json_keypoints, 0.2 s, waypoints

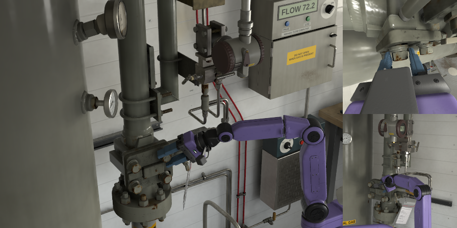R 587 189 1314, 87 13 -47, -39 -39 -83, 43. Camera 150 1709 2285, 23 -86 -46, -97 -25 -3
{"arm": {"points": [482.1, 173.6, 1370.3, 599.3, 201.0, 1340.3, 574.6, 176.2, 1287.7]}}

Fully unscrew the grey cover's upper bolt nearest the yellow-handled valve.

{"arm": {"points": [491.0, 186.9, 1387.0, 602.1, 204.9, 1334.7, 569.3, 172.0, 1291.9]}}
